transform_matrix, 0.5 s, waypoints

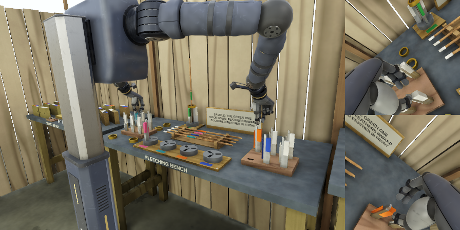R 531 -371 934, 0 0 -100, 100 6 0, 23, tips 15 28 124, 23 66 125, 6 65 125, -10 41 66, -22 39 60. L 388 327 934, 0 0 -100, -100 -6 0, 20, tips 15 -30 124, 23 -65 126, 7 -65 125, -10 -40 65, -21 -39 59. Base. Camera -421 -744 1221, 70 67 -24, 68 -73 -6
right matrix: -0.065 0.998 0.002 0.531 0.998 0.065 -0.003 -0.371 -0.003 0.002 -1.000 0.934; gripper: 0.023; thumb: 0.015 0.028 0.124; index: 0.023 0.066 0.125; middle: 0.006 0.065 0.125; ring: -0.010 0.041 0.066; little: -0.022 0.039 0.060
left matrix: 0.065 -0.998 -0.001 0.388 -0.998 -0.065 -0.001 0.327 0.001 0.001 -1.000 0.934; gripper: 0.020; thumb: 0.015 -0.030 0.124; index: 0.023 -0.065 0.126; middle: 0.007 -0.065 0.125; ring: -0.010 -0.040 0.065; little: -0.021 -0.039 0.059
base: 0.000 0.000 0.000

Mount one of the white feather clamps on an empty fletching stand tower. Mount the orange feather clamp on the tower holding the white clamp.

right matrix: -0.064 0.998 -0.004 0.531 0.998 0.064 0.007 -0.370 0.008 -0.004 -1.000 0.912; middle: 0.006 0.066 0.125; ring: -0.010 0.041 0.065; little: -0.021 0.039 0.060
left matrix: 0.065 -0.998 -0.001 0.389 -0.998 -0.065 -0.001 0.327 0.001 0.001 -1.000 0.913; gripper: 0.023; thumb: 0.015 -0.028 0.124; index: 0.023 -0.066 0.126; middle: 0.007 -0.066 0.125; ring: -0.010 -0.040 0.066; little: -0.021 -0.039 0.060
